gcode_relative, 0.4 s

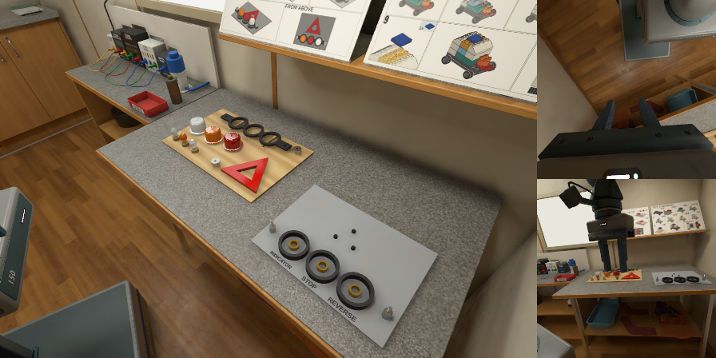R 290 -203 1021, 0 0 -100, 1 100 0, 42. Base. Camera 565 -609 1355, 30 67 -68, 89 -45 -5

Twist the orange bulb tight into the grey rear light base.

G91 G1 X55.8 Y68.7 Z-22.4 A-0.2 B0.2 C-2.0 S42.1
